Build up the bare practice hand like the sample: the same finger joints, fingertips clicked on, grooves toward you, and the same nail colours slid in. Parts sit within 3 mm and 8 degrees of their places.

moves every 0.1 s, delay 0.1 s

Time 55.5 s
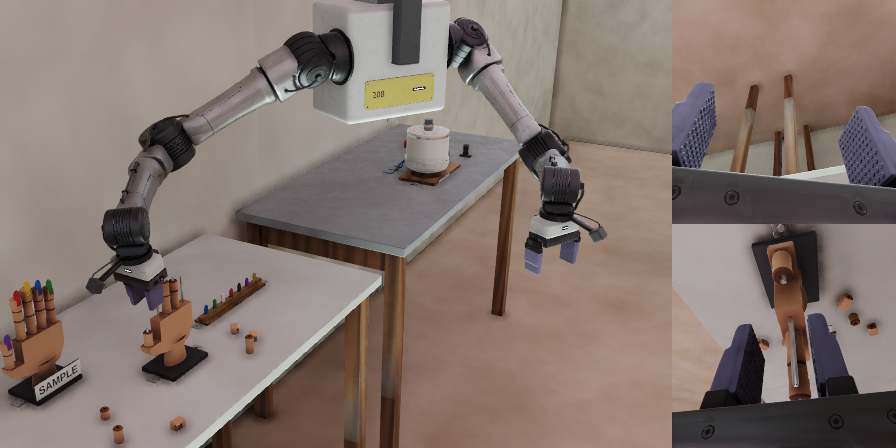C523 R406686601509598516413500549036e406628673 L616680626500600500415500448094e630644706

R523460515498500501500
R531482521497500501500e494502522
R537503525497500501500
R539522527497500501500
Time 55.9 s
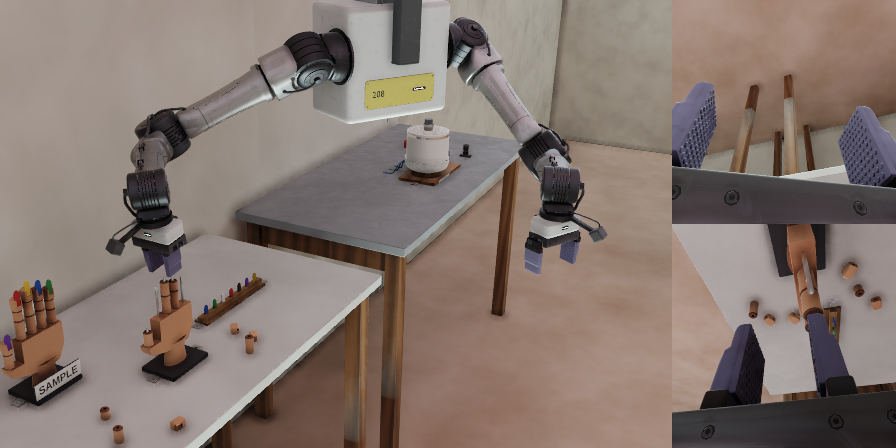C523 R419674608506599512413500549036e403626684 L616680626500600500415500448094e630644706

R539532526497500502500
R538536525496500502500
R537536524496500501500
R536538524496500501500
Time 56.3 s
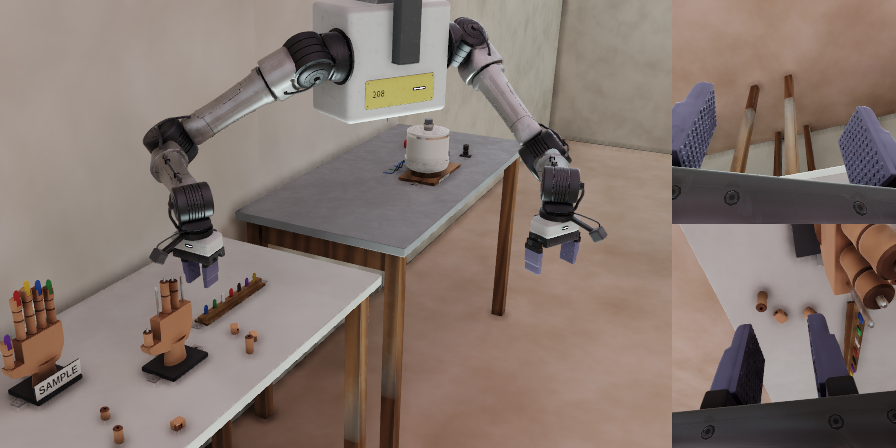C523 R436688618503600507413500549036e406634691 L616680626500600500415500448094e630644706

R534540523496500501500
R531543520496500501500
R527546517497500501500
R521548514498500501500
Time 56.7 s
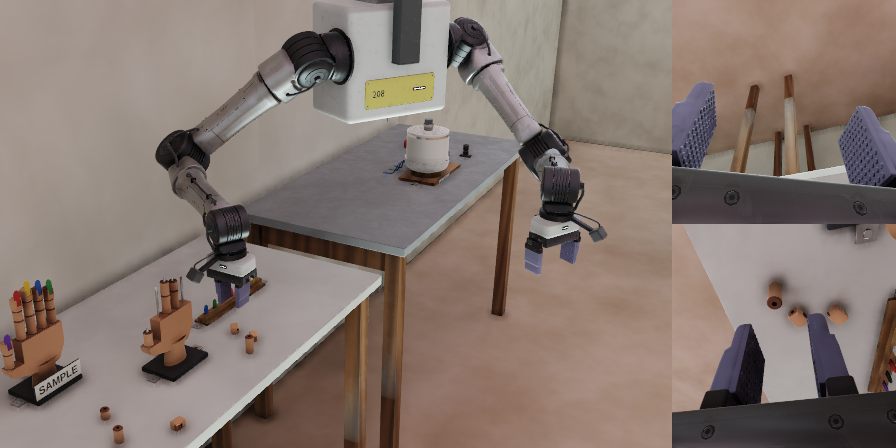C523 R449706625501600502413500549036e412644696 L616680626500600500415500448094e630644706

R515546510498500501500
R508535505
R503522502
R499510500
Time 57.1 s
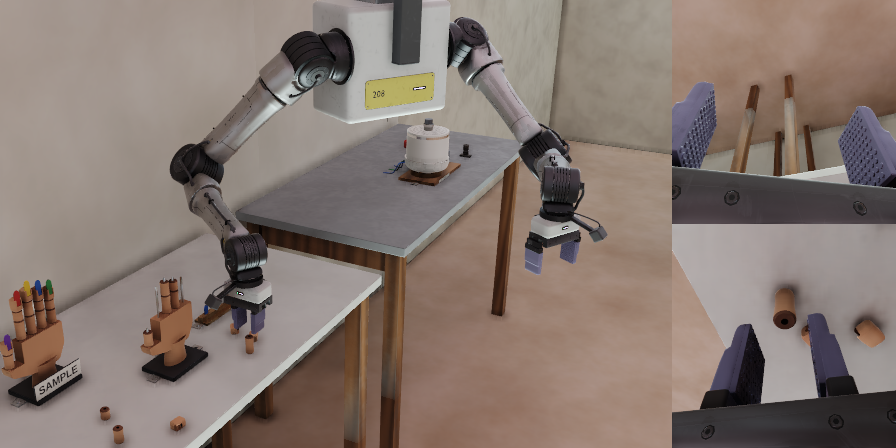C523 R454721628500600500413500549036e418651698 L616680626500600500415500448094e630644706

hold
hold
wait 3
R500499500
hold
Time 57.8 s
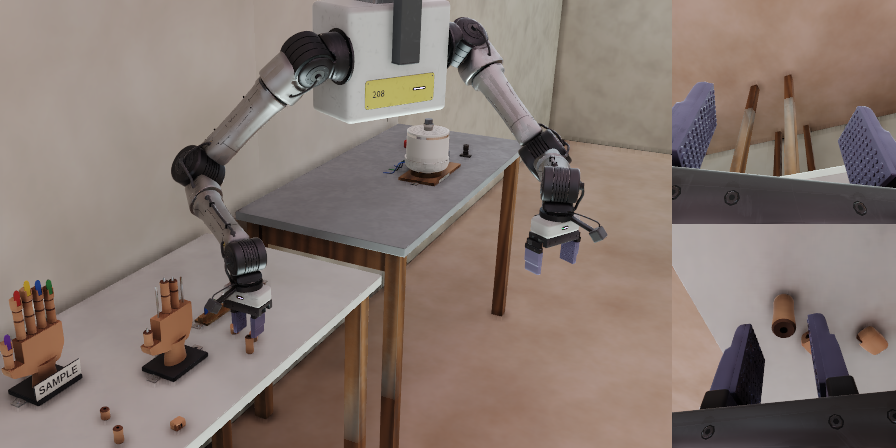C523 R453722628500600500413500549036e418651698 L616680626500600500415500448094e630644706

hold
hold
R500507500
R500514499500500500464
R501516500
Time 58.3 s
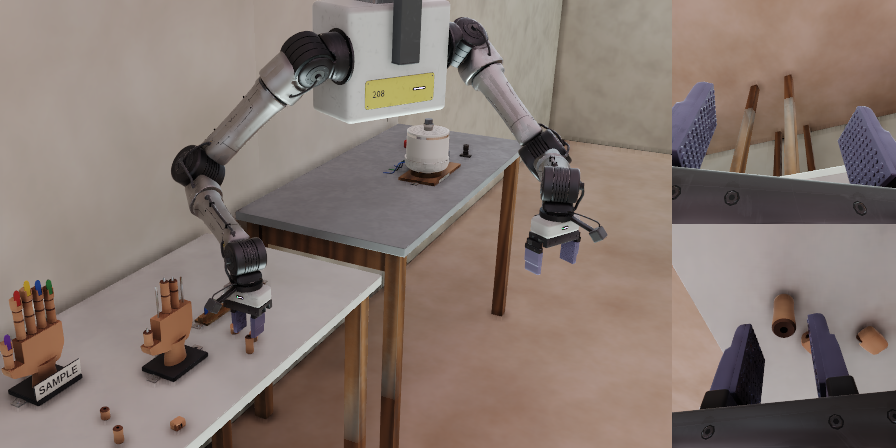C523 R453724628500600500413500549036e419652697 L616680626500600500415500448094e630644706

R500512500
R499507500
hold
hold
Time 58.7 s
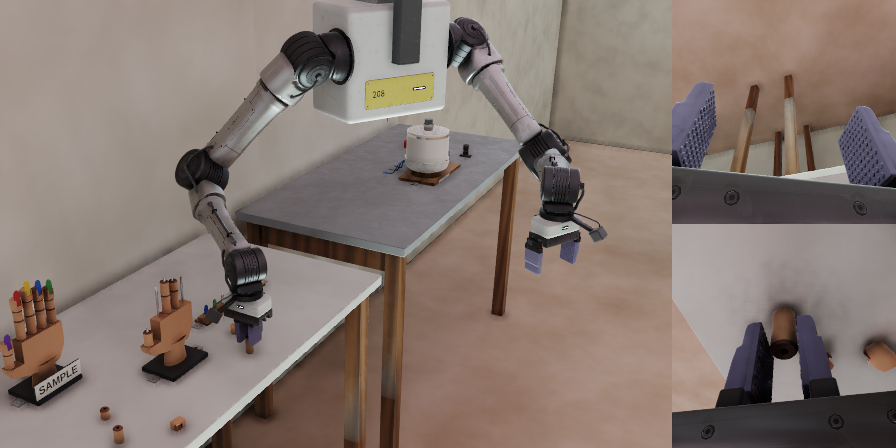C523 R453728628500600500413500549018e421653697 L616680626500600500415500448094e630644706

hold
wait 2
R500493500
R500484500
R498469499
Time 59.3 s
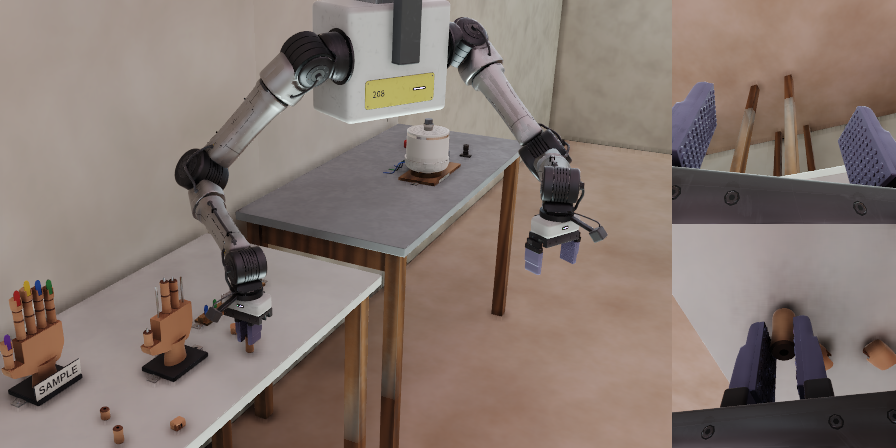C523 R453725628500600500413500549017e420652698 L616680626500600500415500448094e630644706

R496457498
R493449496
R489447494
R484448491
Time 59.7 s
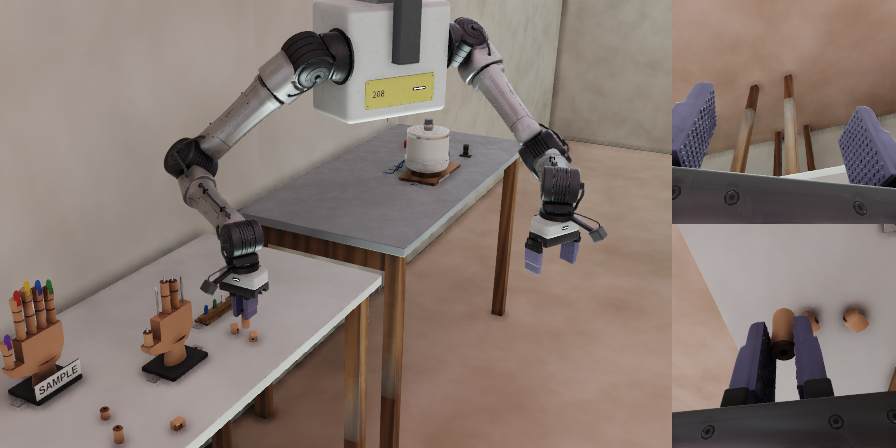C523 R451705627500600499413500549017e412644698 L616680626500600500415500448094e630644706

R479449489
R473453485
R468457483
R463463480
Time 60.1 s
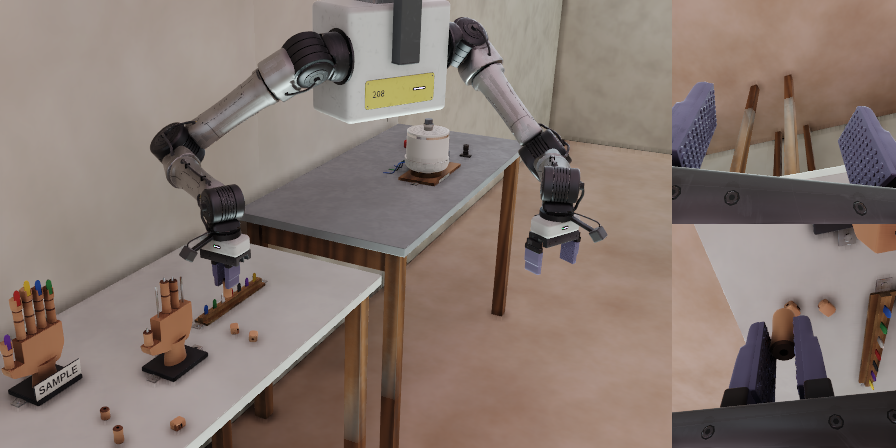C523 R440686622500600500413500549017e406635696 L616680626500600500415500448094e630644706

R459468478
R457472477e491481491
R456475476e492482490
R457480477e494485489
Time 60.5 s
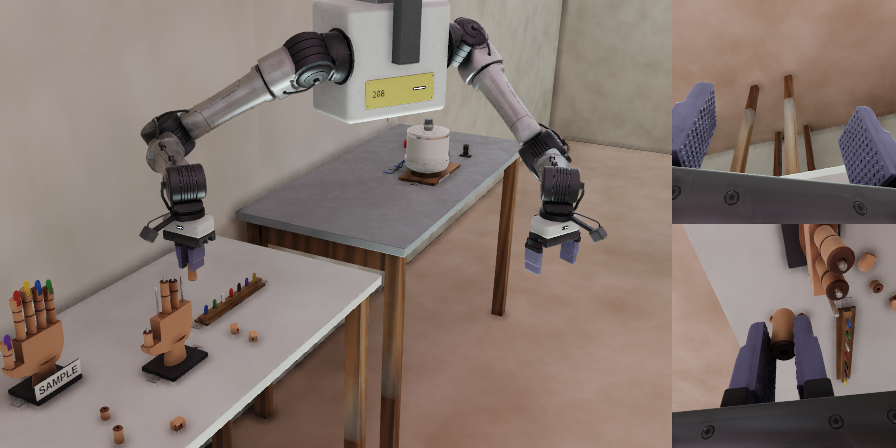C523 R422673613500600500413500549017e402628693 L616680626500600500415500448094e630643706

R461487479
R473497486499500501500
R485504492
R494506497
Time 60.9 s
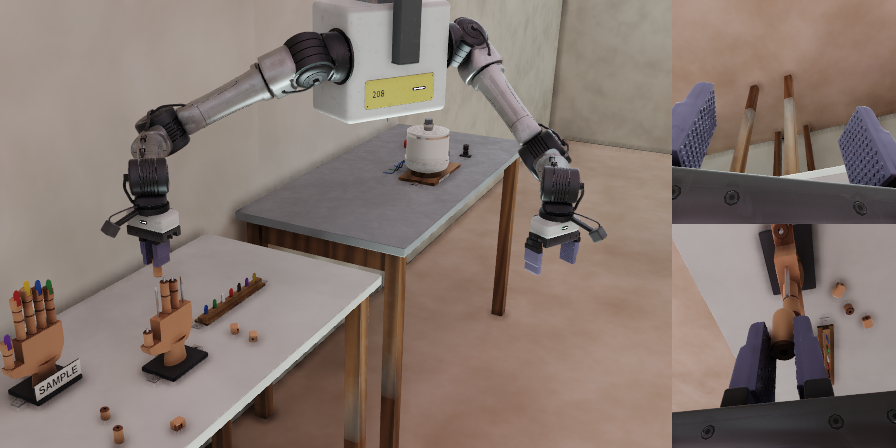C523 R409671608500600499413500549017e401625689 L616680626500600500415500448094e630644706

hold
hold
hold
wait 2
R501505501
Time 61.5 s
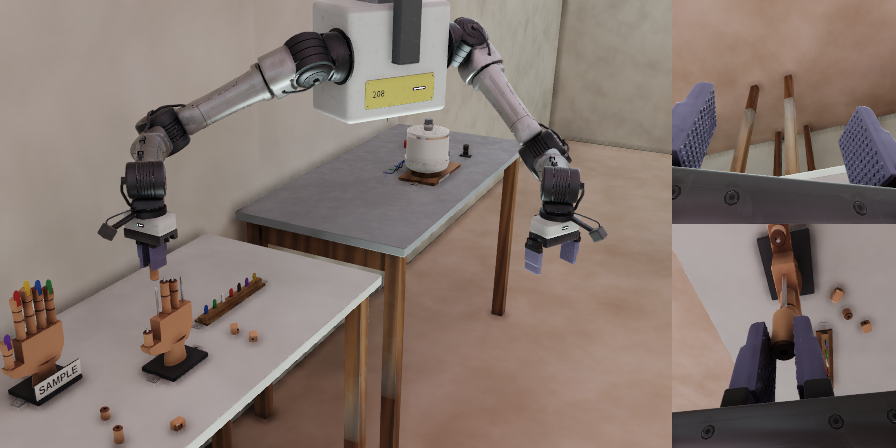C523 R409672607499600499413500549017e401625689 L616680626500600500415500448094e630644706

R501510501501500500500
R501512501
R500510500
R500509500
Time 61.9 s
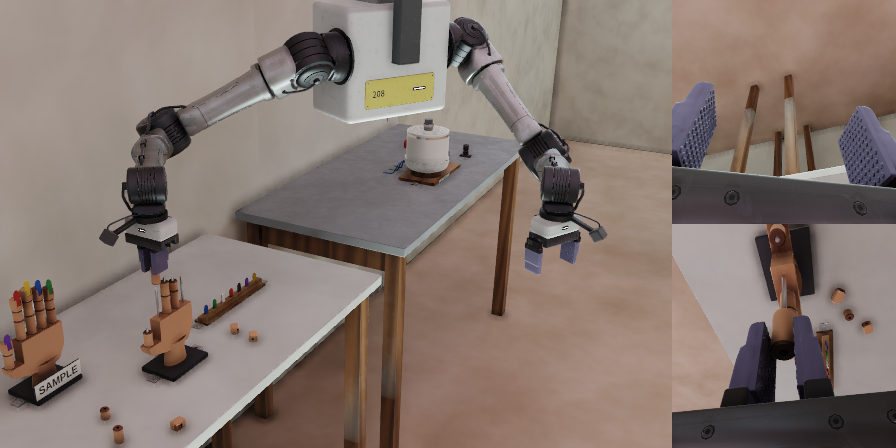C523 R409675608499600500413499549017e402626689 L616680626500600500415500448094e630644706

R500508500
R500506501
hold
hold
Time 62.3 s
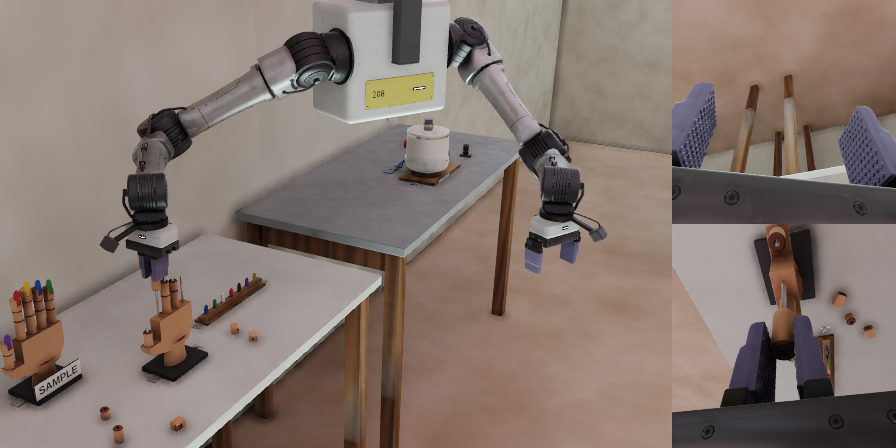C523 R409678608499600500413499549017e402627689 L616680626500600500415500448094e630644706

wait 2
R500505500
R500512500
R501521500
R500527500
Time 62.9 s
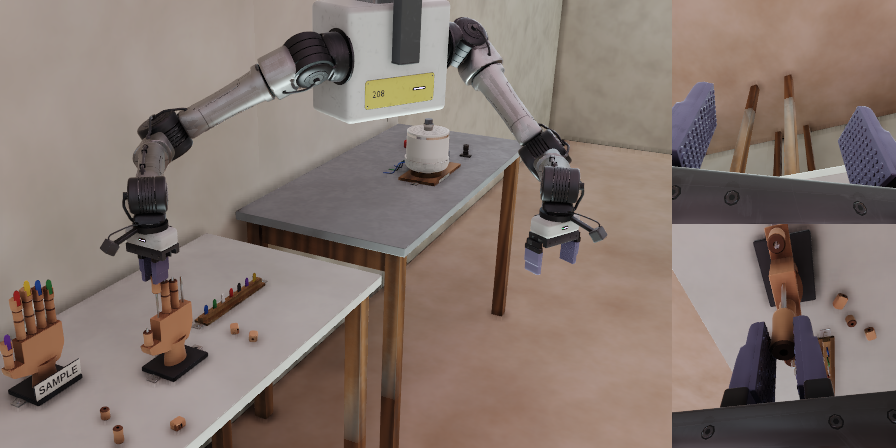C523 R409681608499600500413500549017e403628689 L616680626500600500415500448094e630644706

R500528501
R500525501
R501518501
R501511500500500500519
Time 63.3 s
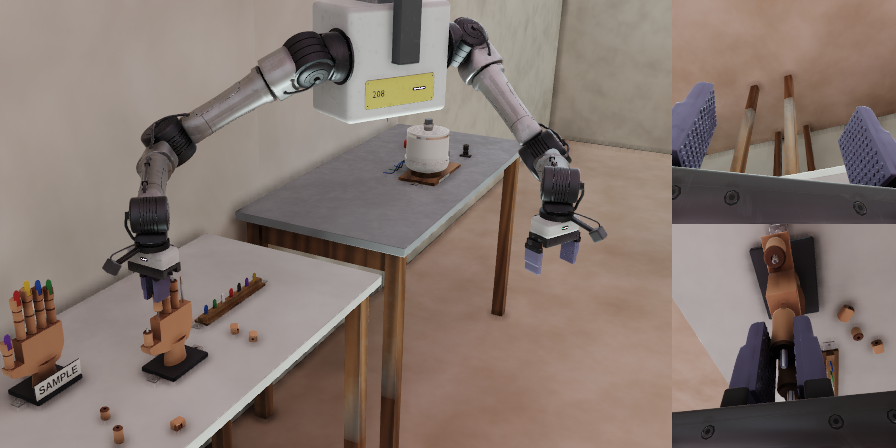C523 R409692608499600500413500549017e405632688 L616680626500600500415500448094e630644706

R500505501
hold
hold
hold
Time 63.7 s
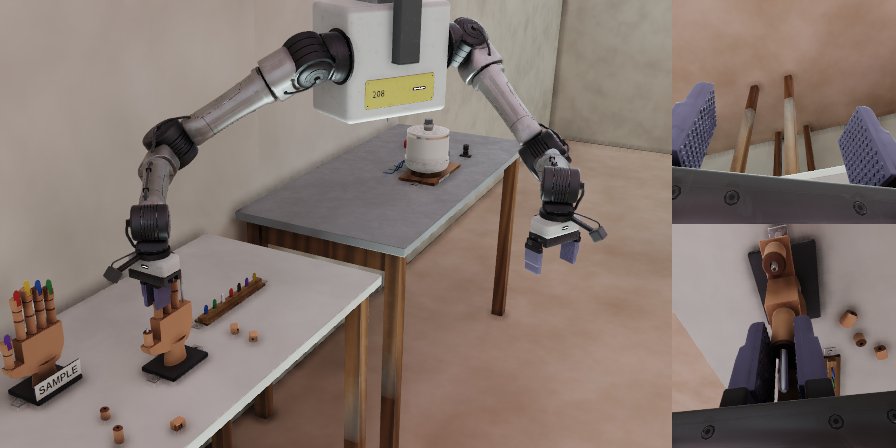C523 R409694608499600500413499549022e405632688 L616680626500600500415500448094e630644706

hold
hold
hold
R500494500
R500485500e495492501
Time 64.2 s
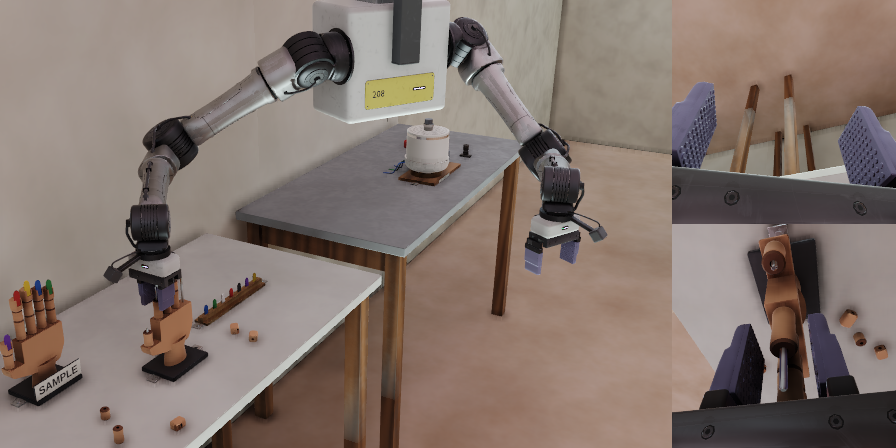C523 R409694608499600500413500549036e405632688 L616680626500600500415500448094e630644706

R500472501500501500500e492488503
R499462505
R497464517500504500500
R494474532500507500500
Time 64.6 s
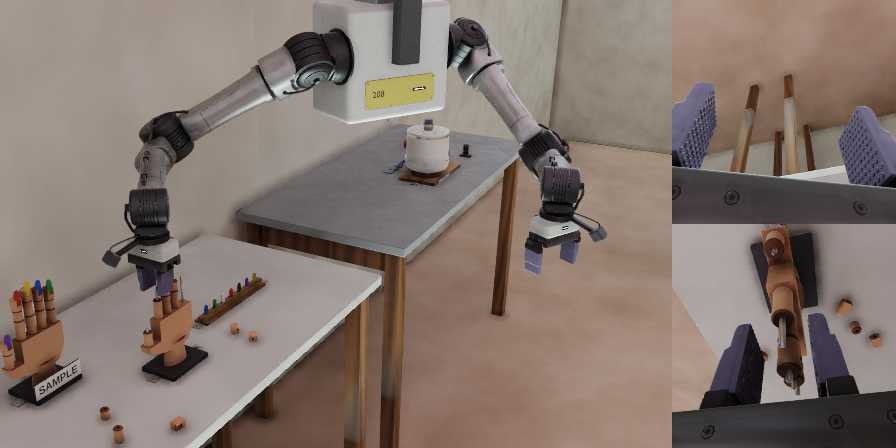C523 R409682609499600500413500550036e402628692 L616680626500600500415500448094e630644706

R492488546501509500500
R491497552501511500500e505513553
R491503554500512499500e513520556
R492506554500513499500e514516556
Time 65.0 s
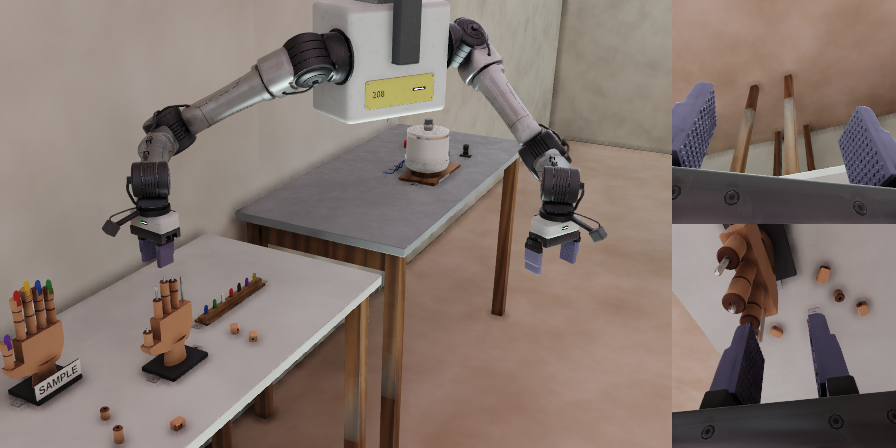C523 R407677628499600500421500561036e405632713 L616680626500600500415500448094e630643706

R492511553501513500500
R491516549501513500500
R493529540500512500500e528523539
R496541530500511500500e532529528
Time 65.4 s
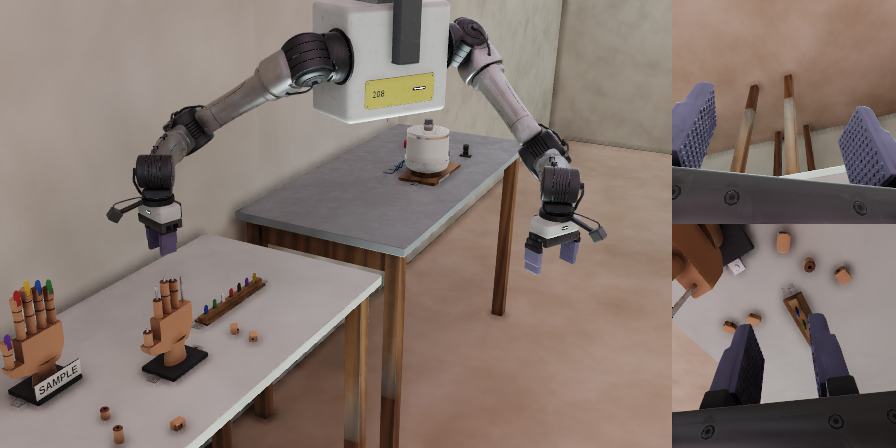C523 R405682649500600500434500575036e413637732 L616680626500600500415500448094e630644706

R499551519500508500500e526526515
R498553510500504500500
R498553504500502500500
R500553502
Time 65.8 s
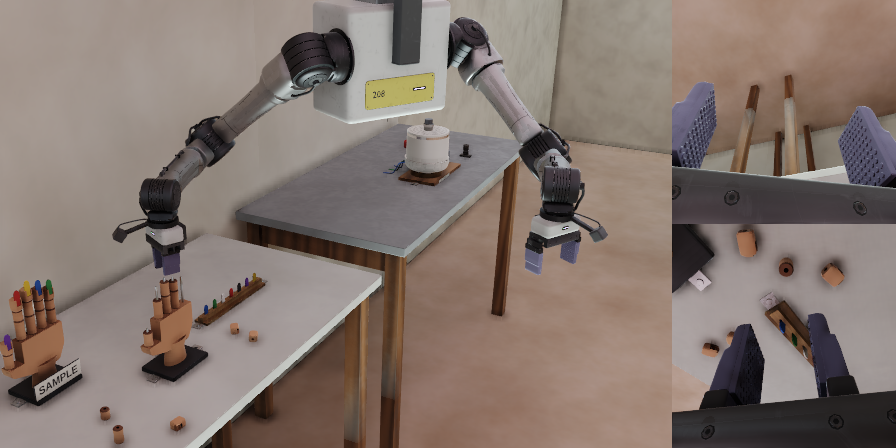C523 R404703656500600500441500581036e423647735 L616680626500600500415500448094e630644706

R501551500
R500546500
R500534500
R500521500
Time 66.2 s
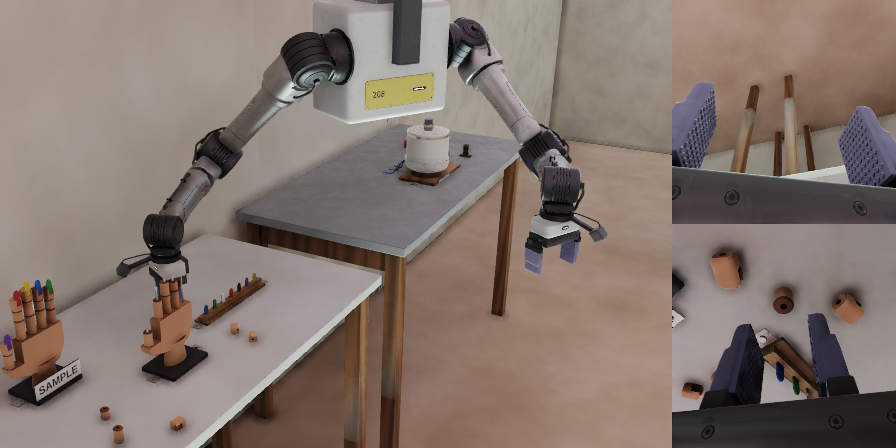C523 R404721657500600500442500581036e426652732 L616680626500600500415500448094e630644706

R500509500
hold
R500500500
hold
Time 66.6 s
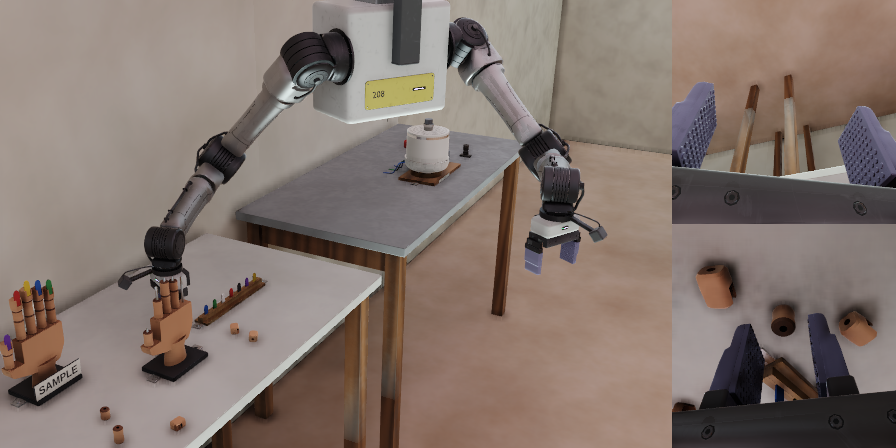C523 R404727657500600500442500581036e428654730 L616680626500600500415500448094e630644706

R500501500
R500506500
R500513499500499500464
R500515499
R500513499
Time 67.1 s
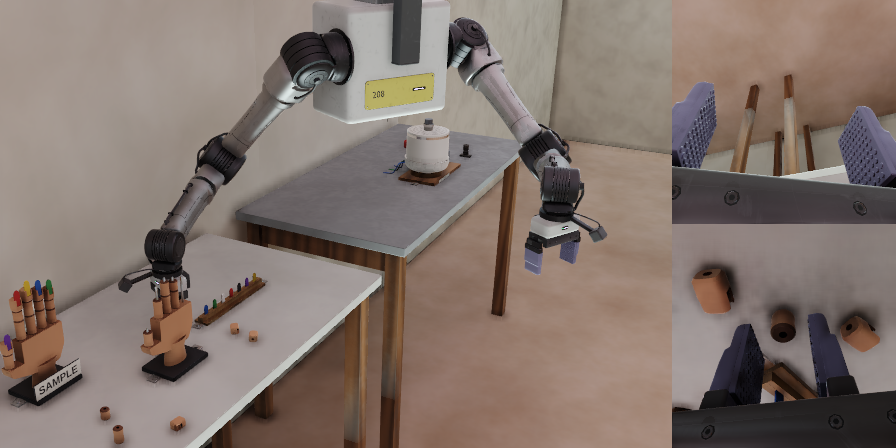C523 R404730656500600500441500581036e429655729 L616680626500600500415500448094e630644706

R500507500
hold
hold
hold
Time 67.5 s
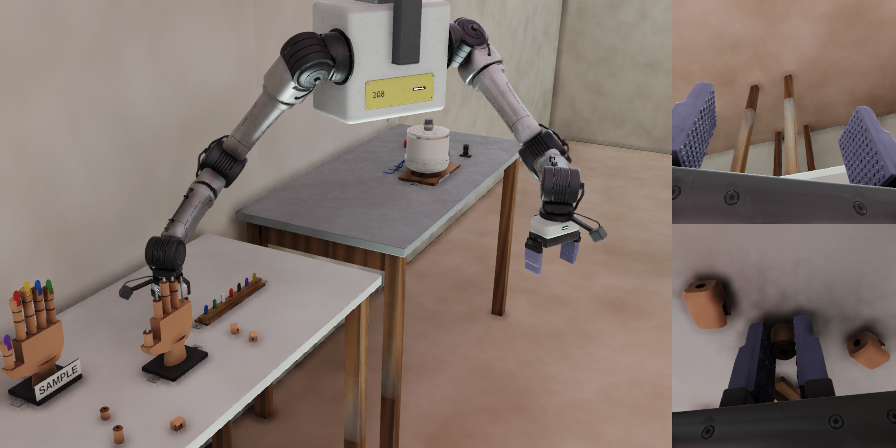C523 R404733656500600500441500581018e429656728 L616680626500600500415500448094e630644706

hold
R500493500
R500483500
R499468499
R500456497
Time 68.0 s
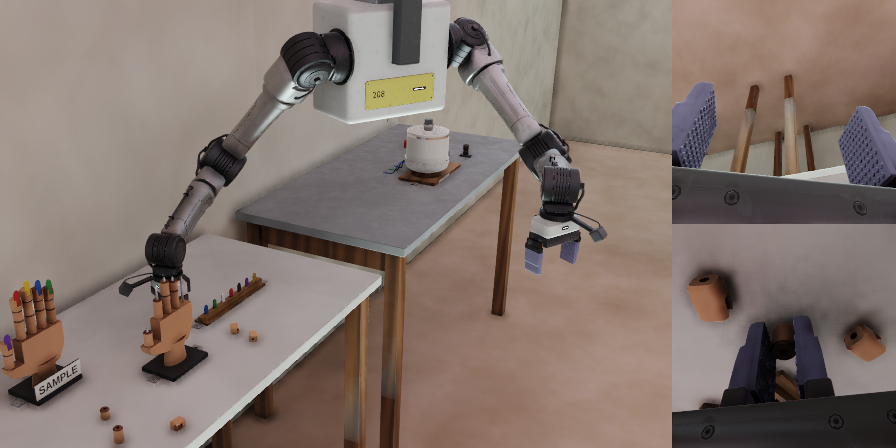C523 R404728656500600500441500581018e427654730 L616680626500600500415500448094e630644706

R500447494501497500500
R501444491501494500500
R502444487500492500500
R503445482500490500500
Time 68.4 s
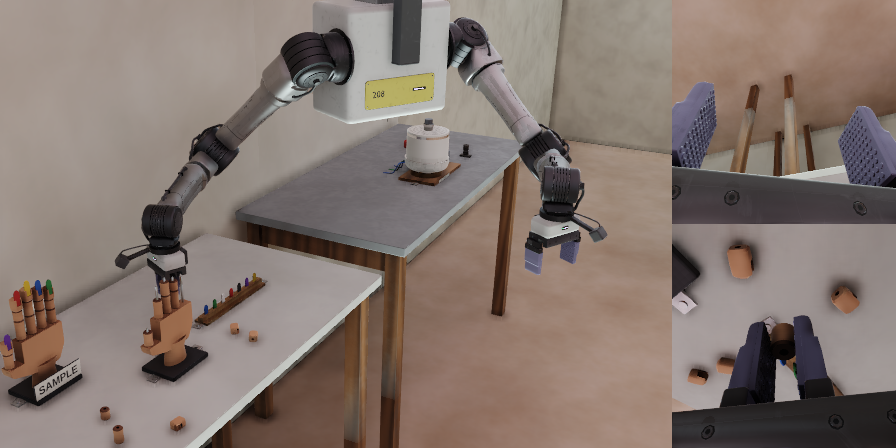C523 R404707654500600500437500578018e420646732 L616680626500600500415500448094e630644706

R504448475500489500500
R505452468500488500500
R507461460500488499500
R508469453500488499500
